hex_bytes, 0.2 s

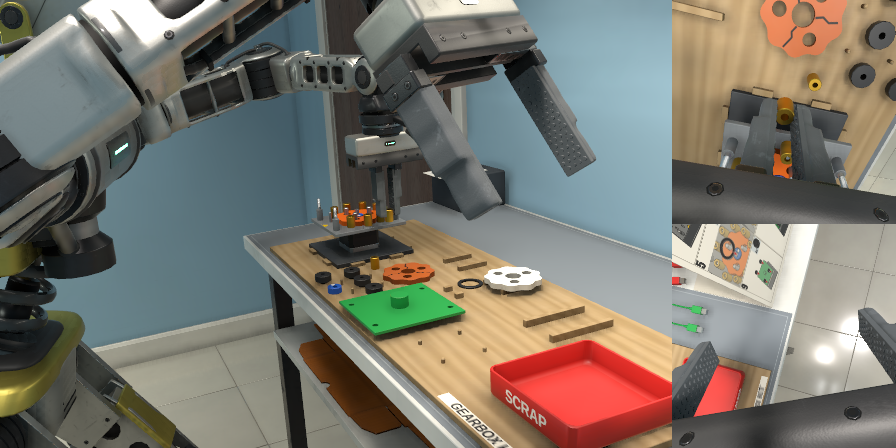R 108 89 403, 40 83 -38, -68 0 -73, 110. L 60 275 1055, 0 100 0, -93 0 -36, 13. Base. Camera 378, -2 27 96, 100 8 0

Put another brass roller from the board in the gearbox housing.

8008008008008008000006C58A4677800800800FFF800800800
